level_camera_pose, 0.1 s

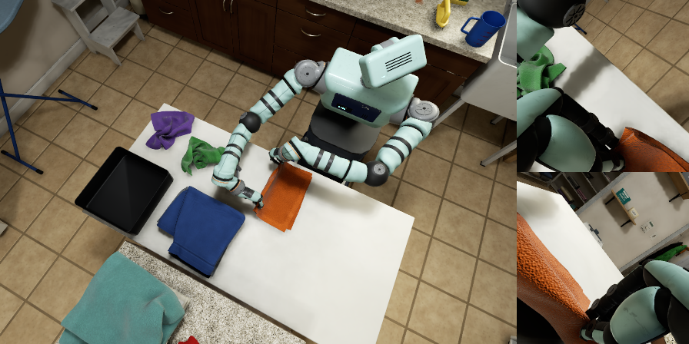R 15 1136 316, 27 93 -25, 83 -36 -42, 2, tips 13 27 105, 18 41 105, 3 42 107. L 101 1134 507, 20 98 -9, 87 -22 -44, 2, tips 12 -26 105, 18 -40 105, 3 -41 106. Base. Camera 2014, 1 93 37, 100 -1 0
R504784329527593475583464458002t500500500i500500500m500500500 L525783377520598491587478456002t500500500i500500500m500500500 B500500500

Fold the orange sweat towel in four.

R498790332526593475584465458000t506540477i496473483m501484489 L520790379519598491587479456001t507459477i496525483m502515491
